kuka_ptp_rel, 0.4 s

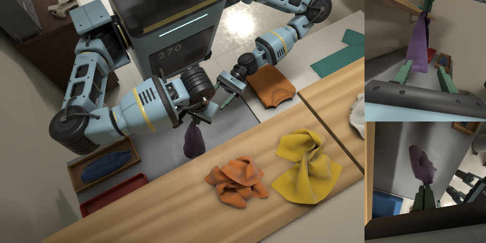R joints 113 31 -86 115 103 -95 143, 370 -95 367, 1 0 -100, -85 -53 0, 2. L joints 73 57 -110 135 110 20 -60, 294 33 241, 34 -93 -12, -94 -34 1, 60. Torso joints 500. Base. Camera 610 -234 1045, -35 13 -93, 47 88 -6

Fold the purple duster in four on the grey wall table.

R: PTP_REL {A1 0.61, A2 -0.03, A3 -0.59, A4 -0.84, A5 0.30, A6 0.25, A7 12.09}
R: GRIP(3.5)
L: PTP_REL {A1 -1.23, A2 -0.50, A3 0.19, A4 0.12, A5 -0.42, A6 2.16, A7 -0.34}
